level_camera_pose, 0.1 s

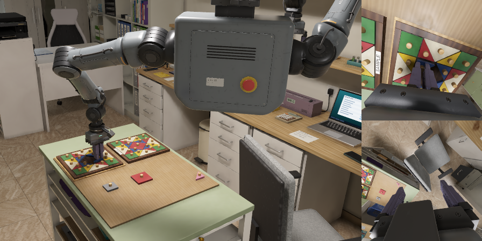R 459 335 1579, 0 100 0, 99 0 -17, 94. L -353 818 1520, -1 100 0, -73 -1 -68, 11. Base. Camera 866, 1 39 92, 100 -2 0
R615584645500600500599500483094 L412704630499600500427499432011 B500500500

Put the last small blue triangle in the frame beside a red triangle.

L412707630500600500427499431000
